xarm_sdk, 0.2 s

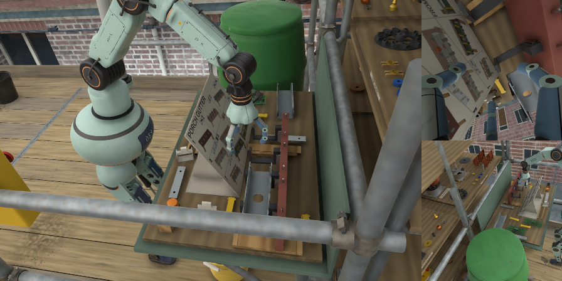R 513 -175 203, 1 -1 -100, 49 -87 1, 102, tips 0 -59 147, 51 29 147, -51 30 147. Base. Camera 622 -947 879, -21 73 -65, 98 18 -11
arm.set_servo_cartesian([512.8, -175.5, 203.4, 179.2, 0.0, 29.7])
arm.set_gripper_position(611)
arm.move_thumb(0.0, -59.0, 147.0)
arm.move_index(51.1, 29.2, 146.7)
arm.move_middle(-51.3, 29.7, 146.7)
base.move(0.0, 0.0, 0.0)

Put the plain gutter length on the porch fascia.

arm.set_servo_cartesian([503.8, -115.9, 208.4, 179.6, 0.2, 30.1])
arm.set_gripper_position(609)
arm.move_thumb(0.0, -59.2, 147.0)
arm.move_index(51.3, 29.1, 146.6)
arm.move_middle(-50.9, 29.4, 147.1)
base.move(0.0, 0.2, 0.0)
